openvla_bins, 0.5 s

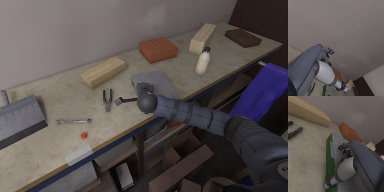R -15 7 725, -3 41 91, -6 -91 41, 74, tips 15 -13 123, 15 108 123, 6 44 74, -10 40 66, -21 39 60. L -340 -87 283, 75 -52 41, 66 58 -49, 72, tips 15 12 123, 15 -106 124, 6 -44 75, -10 -40 66, -21 -39 60. Camera 1416, 0 -70 -72

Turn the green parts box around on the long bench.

148 138 117 130 83 77 157 126 129 128 128 126 128 128 128 128 128 128 128 128 128 128 128 128 128 128 128 128 190 128 128 128 128 128 128 128 128 128 128 128 128 128 128 128
